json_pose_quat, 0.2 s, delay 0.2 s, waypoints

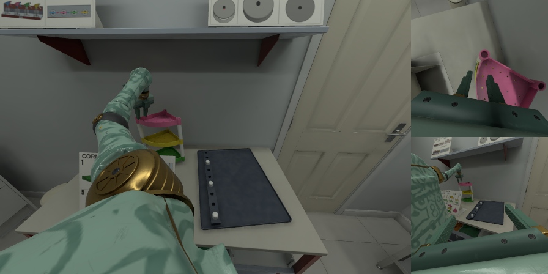R 344 -161 383, 1 100 -7, 99 0 17, 110. L 46 852 340, -18 30 -94, 85 53 0, 32. Base. Head 66 32. Camera 76 82 635, 35 77 -53, 91 -41 0
{"right": {"position": [0.344, -0.161, 0.383], "rotation": [0.437, -0.476, -0.556, -0.524], "gripper": 0.110}, "left": {"position": [0.046, 0.852, 0.340], "rotation": [0.156, -0.477, -0.861, -0.087], "gripper": 0.032}, "base": [0.000, 0.000, 0.000], "head": [1.146, 0.558]}

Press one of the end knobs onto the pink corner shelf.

{"right": {"position": [0.344, -0.162, 0.383]}, "left": {"position": [0.120, 0.813, 0.363], "rotation": [0.147, -0.576, -0.797, -0.110], "gripper": 0.031}, "head": [1.143, 0.559]}
